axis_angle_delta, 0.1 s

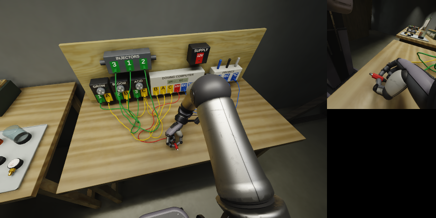R 389 -127 33, -62 -4 -79, -6 100 0, 2, tips 14 27 91, 16 46 92, 5 37 53, -8 37 47. Base. Head -12 48. Camera 129 -17 602, 66 -14 -74, -21 -98 0

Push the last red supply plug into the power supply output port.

position: 0.2 -3.8 3.2; rotation: -0.05 1.00 0.00 3.7; gripper: 0.0; thumb: 0.2 1.3 -0.6; index: 0.2 -1.2 -0.8; middle: 0.0 0.0 0.0; ring: 0.0 0.0 0.0
base: 0.0 0.0 0.0
